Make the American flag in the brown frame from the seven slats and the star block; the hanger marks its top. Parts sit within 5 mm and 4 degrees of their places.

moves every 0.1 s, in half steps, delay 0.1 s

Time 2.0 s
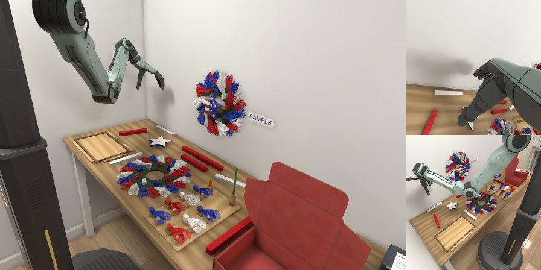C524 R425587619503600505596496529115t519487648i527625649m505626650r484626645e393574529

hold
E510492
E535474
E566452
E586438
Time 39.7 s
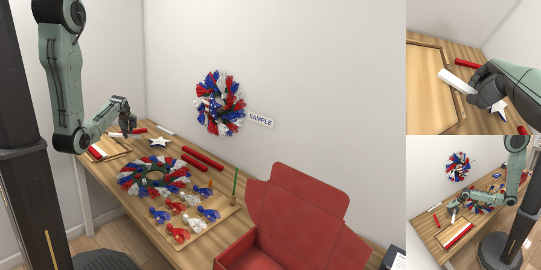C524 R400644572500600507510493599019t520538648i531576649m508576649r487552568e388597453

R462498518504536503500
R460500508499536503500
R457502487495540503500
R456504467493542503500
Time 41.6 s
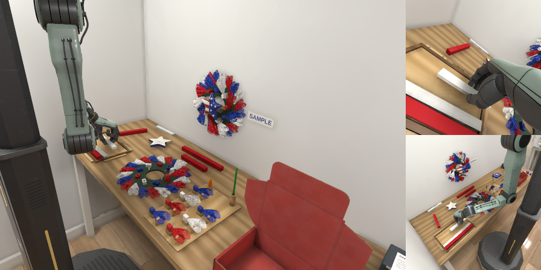C524 R379650557503600504573495568019t520538648i531576649m508576649r487552568e394597453

R502540499
R502524499
R501514497
R503508496
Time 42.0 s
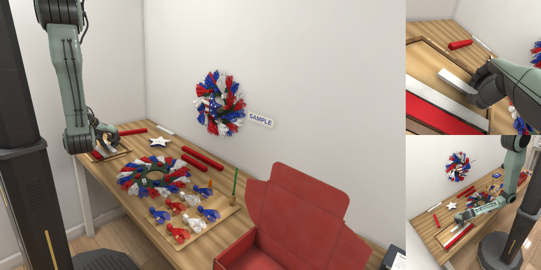C524 R379658557503600503573496568019t520538648i531576649m508576649r487552568e394597453

R503504496
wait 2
Rt500509498i499495499m500495499
Rt501500500i500499500m500499500
Rt500499500i500501500m500501500
R500500500
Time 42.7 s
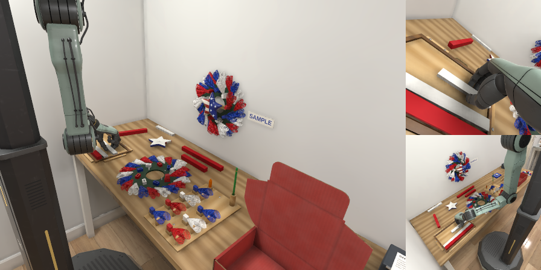C524 R380659557503600504573495568021t520536649i531576650m509576650r487552568e395597453

Rt500500499i500501500m500501500
Rt500499500i500501500m500501500
Rt500498500i500503500m500503500
Rt500498500i500502500
Ri500501500m500501500
Ri500499500r500500501
Rt500499500r500498505
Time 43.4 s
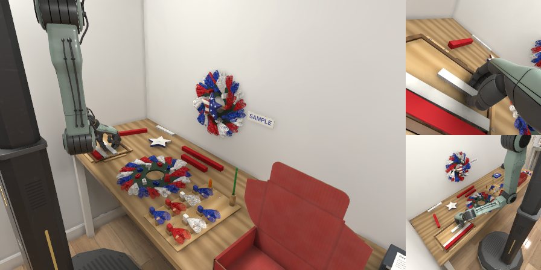C524 R380659557503600504573496568027t520534648i531580650m509580650r487552568e395597453

Ri499500500r500499506
R500498500t500499500i500501500m500501500r500499506
Rr500499506
R501488502t500496500i500504500m500504500r500498505
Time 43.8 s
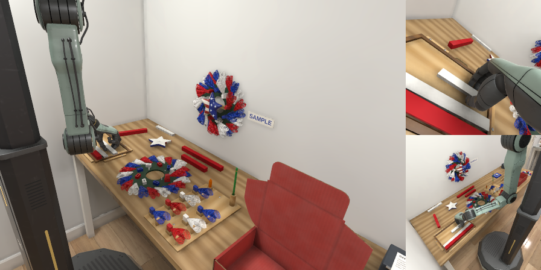C524 R380659557503600504573495568028t520533648i531579650m509580650r487551574e395597453

R502474504t500494500i500506500m500505500r500498504
R511458515
R523446531
R539444550
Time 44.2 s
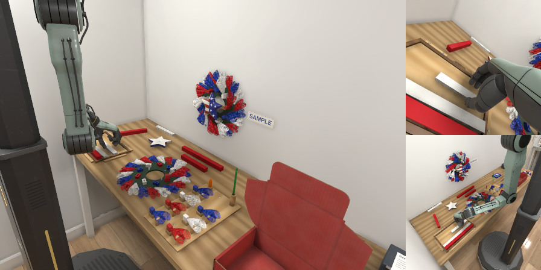C524 R381653558503600504573495568039t519527648i531585650m509585650r487548580e394597453

R554452570504498500500
R564462581514498502500
R568472581527498501500
R569482582532498498500
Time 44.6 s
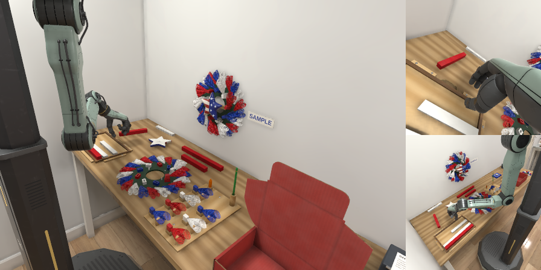C524 R392643573501600508572494569040t519527648i531586650m509585650r487548580e390598461

R568490585526498499500
R564496581506498504500
R555502571483498510500
R546504565470498516500
